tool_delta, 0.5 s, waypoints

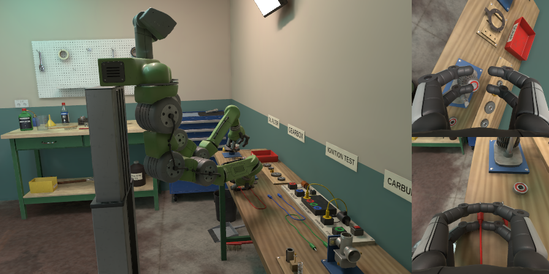R 150 570 1561, -13 64 76, 99 0 17, 0, tips 18 -3 130, 18 5 131, -18 9 130, -18 -9 131. L 174 434 1829, 18 85 50, 79 -43 44, 22, tips 18 19 131, 18 -19 131, -18 -19 131, -18 19 131. Base. Camera 585, -1 20 98, 100 3 0

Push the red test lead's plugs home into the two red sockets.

R533500464499499497501t500525476i500464463m500465466r500535465 L499500499500500500499i500500500m500500500r500500500 B500500500
